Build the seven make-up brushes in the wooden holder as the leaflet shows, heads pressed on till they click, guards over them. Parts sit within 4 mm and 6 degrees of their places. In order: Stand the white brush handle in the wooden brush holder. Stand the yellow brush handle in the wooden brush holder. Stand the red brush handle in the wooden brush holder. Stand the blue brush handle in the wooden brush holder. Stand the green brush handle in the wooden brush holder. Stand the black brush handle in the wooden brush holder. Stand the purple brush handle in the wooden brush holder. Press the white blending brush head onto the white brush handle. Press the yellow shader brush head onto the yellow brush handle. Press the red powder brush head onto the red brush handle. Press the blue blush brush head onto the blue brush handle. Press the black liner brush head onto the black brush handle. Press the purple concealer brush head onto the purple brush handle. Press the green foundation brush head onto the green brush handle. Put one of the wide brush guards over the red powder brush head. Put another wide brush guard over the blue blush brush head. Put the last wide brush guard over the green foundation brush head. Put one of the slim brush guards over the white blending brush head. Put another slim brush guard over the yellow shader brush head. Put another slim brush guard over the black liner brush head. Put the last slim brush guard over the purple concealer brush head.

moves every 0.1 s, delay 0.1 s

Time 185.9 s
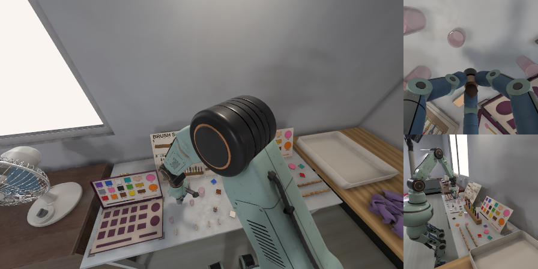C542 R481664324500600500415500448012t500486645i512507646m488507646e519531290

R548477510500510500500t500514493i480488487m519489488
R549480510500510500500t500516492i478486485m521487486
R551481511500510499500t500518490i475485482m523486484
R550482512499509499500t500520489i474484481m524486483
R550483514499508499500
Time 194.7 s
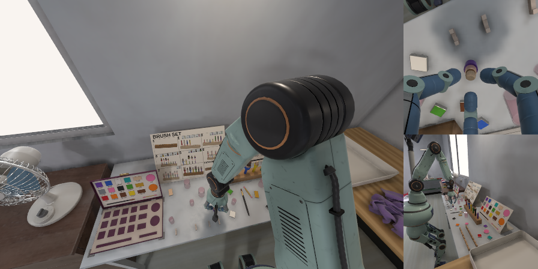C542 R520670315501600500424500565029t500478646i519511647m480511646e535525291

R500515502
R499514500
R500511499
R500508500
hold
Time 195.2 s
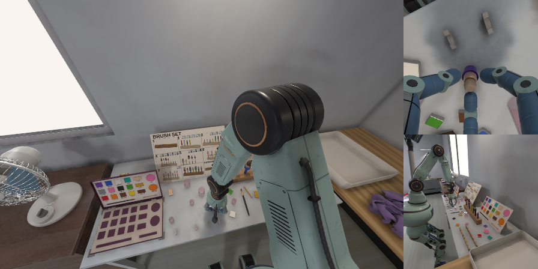C542 R520677316500600500425500566029t500478646i519511647m480511646e532530297

hold
hold
Rt500504500i495498500m504498500
hold
Rt500504500i495497500m504498500
Rt500504500i495497500m504498500
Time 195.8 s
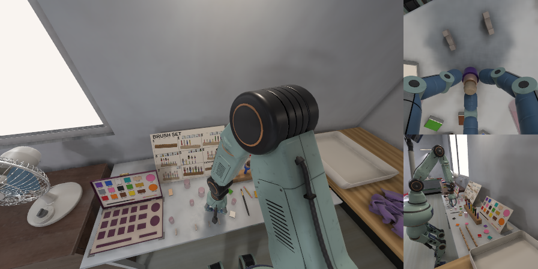C542 R520678316500600500425500566022t500481646i516509647m483510646e532531298

Rt500504500i495497500m504498500
Rt500504500i495497500m504498500
Rt500499500i499499499m504497500
Rt500502499i497497498m502499499
Rt500506497i491494495m507496496
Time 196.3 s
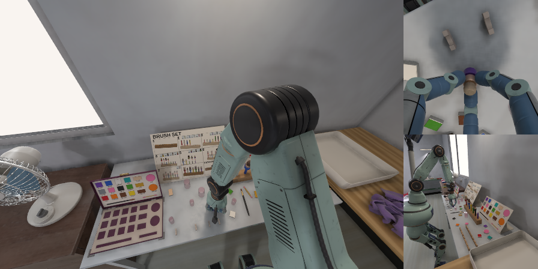C542 R520678316500600500425500566015t500483647i513508647m487508647e532531298

Rt500509496i488493494m509495494
Ri489494494m509495495
hold
R500499500
R500496500
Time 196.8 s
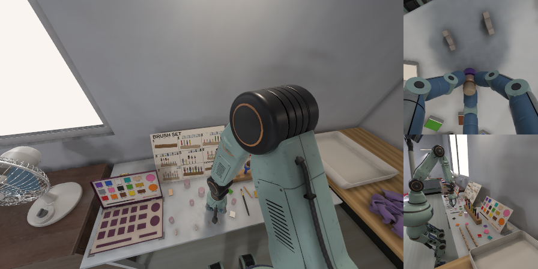C542 R520678316500600500425500566013t500484646i511507647m488507646e532531298

R500492500
R500488500
R501486500
R500486500
R500491499
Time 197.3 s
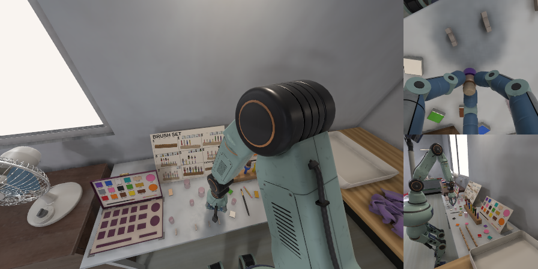C542 R520673316500600500425500566013t500484646i511507647m488507646e534527294

R500496500
hold
hold
hold
R510494506500497500500t500512495i486491492m513493493
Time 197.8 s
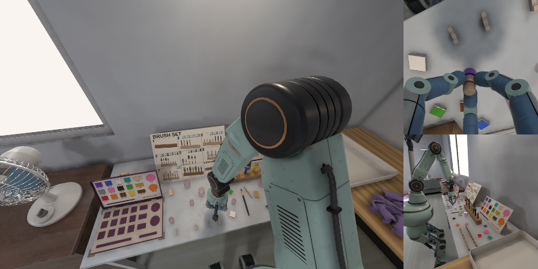C542 R520671316500600500425500566013t500484646i511507647m488507646e535526292

R521487512499495500500t500515493i482488489m517491490
R532482518499495500500i482488488m517490489
R539479522500495500500
R541477524500495500500t500516492i481487487m518489489
R542477525500495499500t500518490i478486484m520488486
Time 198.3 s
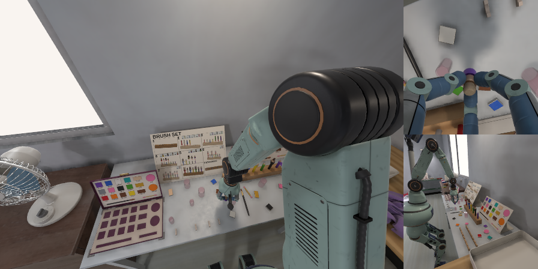C542 R538661326499600499419499558012t500485646i511507647m488507646e546521287

R542478525500495499500t500520489i476485482m522487484
R543478526500495499500t500521488i475484481m523486483
R544479526500495499500
R543480525500496499500
R543480525500496499500
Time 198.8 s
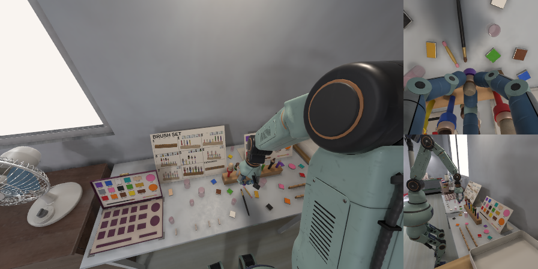C542 R559650339499600499414499551011t500485646i511507646m488507646e554519285

R543481526500496499500
R544482526500496499500
R544483526500495499500
R544485526500495499500
R545487526500495499500
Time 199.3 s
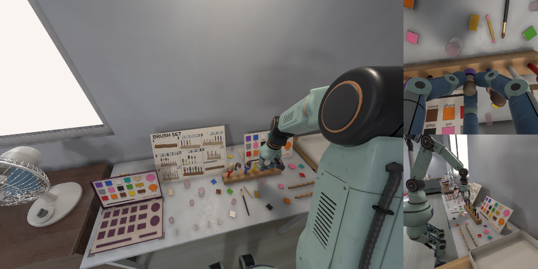C542 R583640353499600499410500543011t500485646i511507646m488507646e562521288

R545489526500495499500
R546491527500495500500
R546497527500495500500
R544504526500495499500
R537516522500495499500
